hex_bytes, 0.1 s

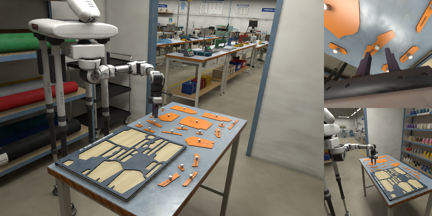R -12 560 1367, -1 100 0, 27 0 -96, 34. Base. Camera 622, 2 35 94, 100 -6 0

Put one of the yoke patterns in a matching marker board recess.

80C7F38B6800800800B15800800800
